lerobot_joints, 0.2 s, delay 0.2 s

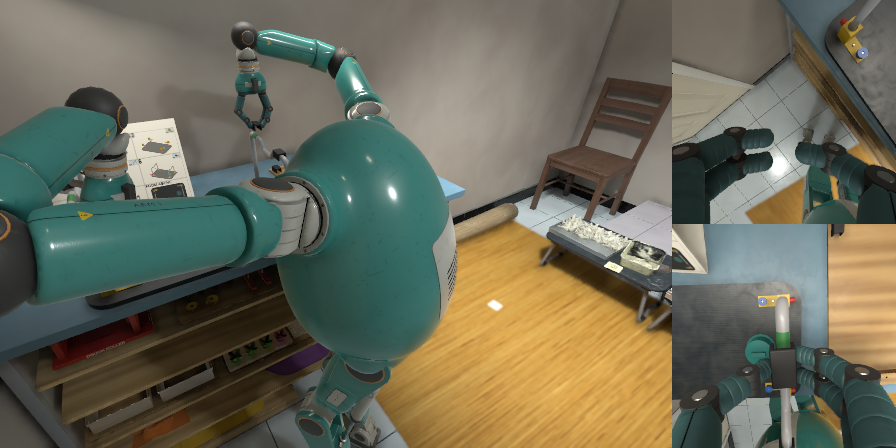R joints 106 82 -64 104 -68 105 -5, 423 -286 1139, 0 1 -100, -58 -82 -1, 18, tips 0 -18 144, 12 17 146, -12 17 146. L joints 109 103 -67 138 -69 97 -16, 307 314 1098, 14 13 -98, 24 -97 -10, 18, tips 0 18 129, 12 -17 131, -12 -17 131. Torso joints 467. Base. Camera -238 619 1466, 34 -77 -54, -92 -40 -1
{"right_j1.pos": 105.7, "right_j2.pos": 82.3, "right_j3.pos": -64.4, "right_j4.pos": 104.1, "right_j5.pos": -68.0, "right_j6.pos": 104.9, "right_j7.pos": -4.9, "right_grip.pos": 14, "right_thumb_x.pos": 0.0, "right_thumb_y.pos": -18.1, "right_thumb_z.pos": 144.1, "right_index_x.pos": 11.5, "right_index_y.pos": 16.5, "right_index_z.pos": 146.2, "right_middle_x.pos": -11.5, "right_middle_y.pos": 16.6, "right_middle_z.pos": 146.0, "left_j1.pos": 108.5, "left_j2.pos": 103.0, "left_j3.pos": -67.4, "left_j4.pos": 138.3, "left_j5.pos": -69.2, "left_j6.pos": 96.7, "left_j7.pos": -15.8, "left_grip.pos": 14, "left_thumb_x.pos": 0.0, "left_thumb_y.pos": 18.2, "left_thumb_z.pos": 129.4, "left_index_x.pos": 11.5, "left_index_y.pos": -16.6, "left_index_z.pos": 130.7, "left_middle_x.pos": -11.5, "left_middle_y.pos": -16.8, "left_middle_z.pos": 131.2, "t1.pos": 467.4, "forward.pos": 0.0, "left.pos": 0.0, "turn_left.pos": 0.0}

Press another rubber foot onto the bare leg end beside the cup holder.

{"right_j1.pos": 105.3, "right_j2.pos": 81.8, "right_j3.pos": -64.5, "right_j4.pos": 104.4, "right_j5.pos": -68.3, "right_j6.pos": 104.4, "right_j7.pos": -4.9, "right_grip.pos": 2, "right_thumb_x.pos": 0.0, "right_thumb_y.pos": 10.0, "right_thumb_z.pos": 130.1, "right_index_x.pos": 11.5, "right_index_y.pos": -7.4, "right_index_z.pos": 135.2, "right_middle_x.pos": -11.5, "right_middle_y.pos": -6.8, "right_middle_z.pos": 135.1, "left_j1.pos": 108.5, "left_j2.pos": 103.0, "left_j3.pos": -67.4, "left_j4.pos": 138.3, "left_j5.pos": -69.2, "left_j6.pos": 96.7, "left_j7.pos": -15.8, "left_grip.pos": 14, "left_thumb_x.pos": 0.0, "left_thumb_y.pos": 18.0, "left_thumb_z.pos": 129.3, "left_index_x.pos": 11.5, "left_index_y.pos": -16.8, "left_index_z.pos": 130.8, "left_middle_x.pos": -11.5, "left_middle_y.pos": -16.1, "left_middle_z.pos": 131.2, "t1.pos": 467.4, "forward.pos": 0.0, "left.pos": 0.1, "turn_left.pos": 0.0}
